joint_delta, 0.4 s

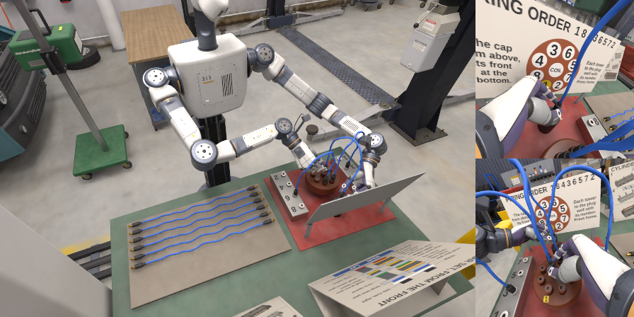R joints 64 -7 -90 86 4 -75 140, 538 260 142, 35 69 -63, 91 -40 7, 2, tips 15 35 124, 16 60 126, 7 45 63, -11 43 56, -22 42 51. L joints 42 38 -24 64 99 -62 2, 667 258 126, -10 -82 -56, -99 12 0, 3, tips 15 -34 124, 16 -59 126, 7 -45 63, -10 -43 56, -22 -42 51. Torso joints 789. Base. Camera 1010 -290 902, -63 26 -73, 41 91 -4

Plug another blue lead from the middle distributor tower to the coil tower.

R500500500498501501500498t501519493i503482493m500500501r500500500l501500500 L500500500499500500499497t502487496i503515495m500500501r500500500l501501500 B500500500
